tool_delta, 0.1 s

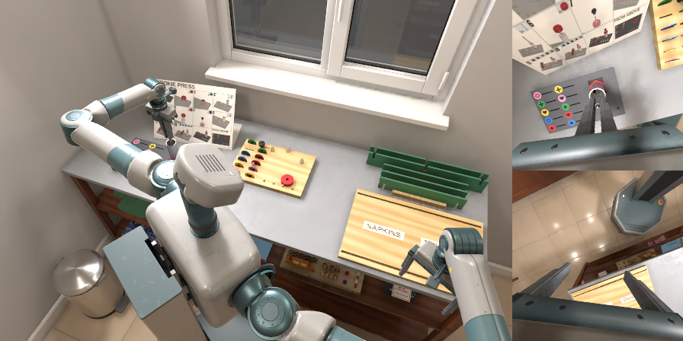R 419 997 391, 0 100 0, -60 0 80, 128. L -439 1143 1176, 0 100 0, 87 0 -49, 11. Base. Camera 1330, -3 77 64, 100 4 0

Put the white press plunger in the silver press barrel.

R500500500 L499500525500500500489 B500500500
